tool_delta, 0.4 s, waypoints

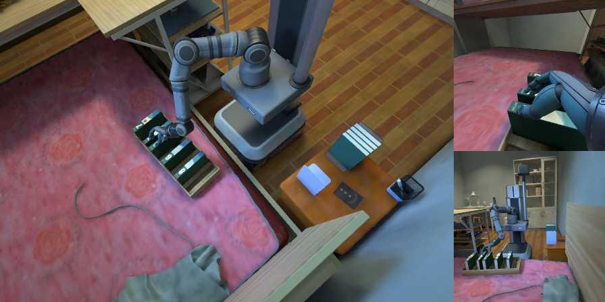R -437 961 481, -59 69 -42, -63 -7 77, 30, tips 13 18 104, 18 60 105, 3 60 105. Base. Camera 1135, -7 92 40, 100 8 0

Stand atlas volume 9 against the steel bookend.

R498499514500500499501t500500500i500501500m499500500
